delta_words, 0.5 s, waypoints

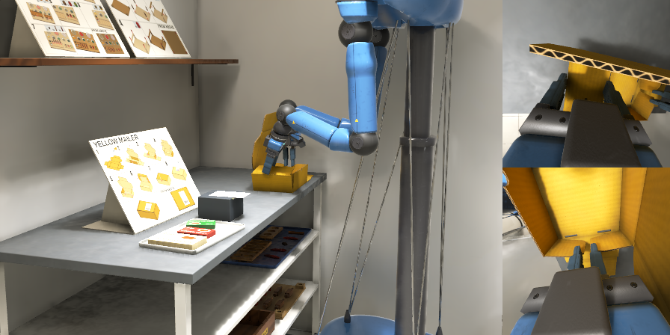R 157 416 2617, 4 100 -1, -96 4 29, 18. L 68 394 2399, -27 91 32, 31 -24 92, 71. Base. Camera 492, 0 16 99, 100 0 0

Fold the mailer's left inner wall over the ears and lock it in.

R down 8 tipaway 0 open 2 L left 12 down 12 near 35 tipaway 12 tipright 4 open 17 B500500500
